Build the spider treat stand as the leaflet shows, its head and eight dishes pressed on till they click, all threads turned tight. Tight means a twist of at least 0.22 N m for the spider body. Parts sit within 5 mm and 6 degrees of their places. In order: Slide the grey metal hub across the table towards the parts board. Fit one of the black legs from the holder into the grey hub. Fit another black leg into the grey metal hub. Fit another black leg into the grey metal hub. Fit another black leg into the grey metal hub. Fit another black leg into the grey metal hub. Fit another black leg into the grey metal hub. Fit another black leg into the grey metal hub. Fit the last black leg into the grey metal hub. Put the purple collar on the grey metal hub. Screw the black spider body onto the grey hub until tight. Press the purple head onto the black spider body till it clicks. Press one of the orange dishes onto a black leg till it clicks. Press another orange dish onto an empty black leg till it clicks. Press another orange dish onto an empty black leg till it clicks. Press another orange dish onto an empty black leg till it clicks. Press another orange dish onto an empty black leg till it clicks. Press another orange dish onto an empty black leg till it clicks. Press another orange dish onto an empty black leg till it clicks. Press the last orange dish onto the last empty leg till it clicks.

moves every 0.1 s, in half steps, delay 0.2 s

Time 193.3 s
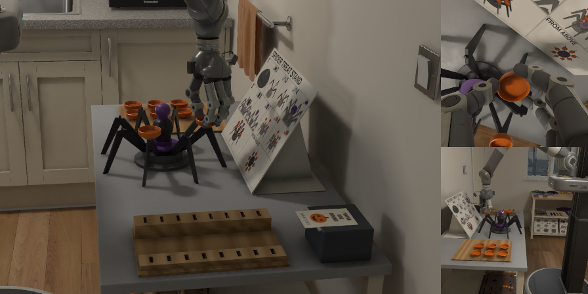C522 R498663705503600494566494425049t500463675i530507677m500535678r470524679e431522727

R501500499t500501500i500499500m500499500r500499500
R500502500t500499500i500502500m500502500r500501500
R500504500t500498500i500503500m500503500r500503500
Rt500497500i500504500m500504500r500504500
R500498500t500492500i500513500m500507500r500512499
R500476500t500484500i500529500m500515500r500524499
R497454506i500535500e478474509
R488450538t500492500i500525501m500507500r500513500
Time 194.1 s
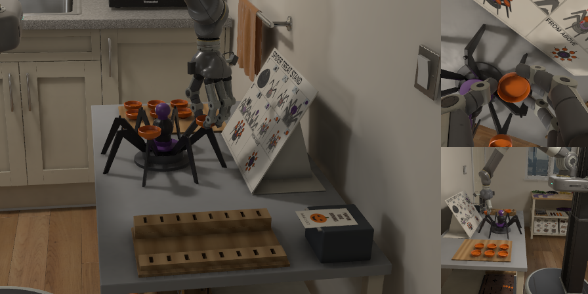C522 R498664705503600494566494425059t500458675i530512677m500540678r470530679e431522727

R482462577501500501500t500499500i500516500m500499500r500504500
R475486607t500502500i500507500
R472508619501498501500i500504500r500499500
R470520624
R472526622503498503500
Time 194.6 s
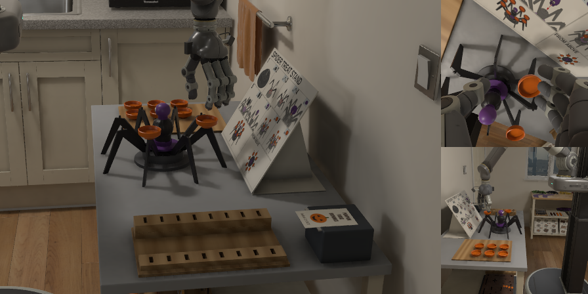C522 R493654723502600495566495425079t500447676i530548678m500550678r470550678e420517737

R472530622504498501500
R473534621
R472536619503498500500
R472540619504498501500e474548550
R473544618
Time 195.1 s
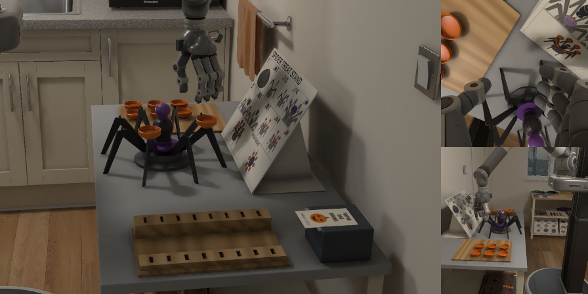C522 R486662757501600497567497426078t500448676i530549678m500549678r470549678e413526752

R474548614503498500500
R475552604503498500500
R478554590504498501500
R486552564
R492544537
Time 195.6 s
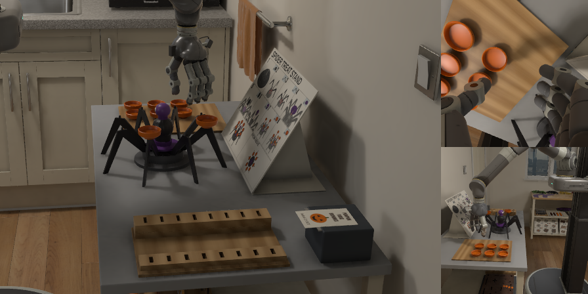C522 R478675787500600498569499427078t500448676i530549678m500549678r470549678e408544763

R496526516
hold
hold
hold
hold
